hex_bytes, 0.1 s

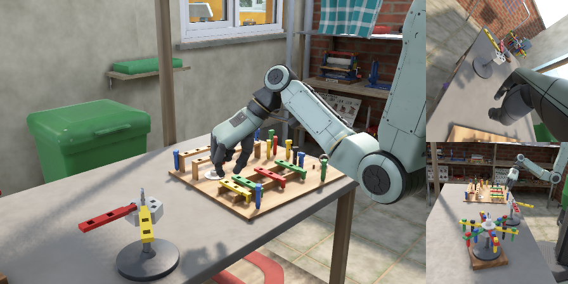R 35 417 924, -11 97 22, -92 -1 -40, 11, tips 20 35 148, 21 78 150, 8 52 89, -14 48 79. Base. Camera 582, -1 34 94, 100 2 0

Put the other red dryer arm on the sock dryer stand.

7B16DF8507E17B57B6E5A800800800800800800800800800800800800800800800
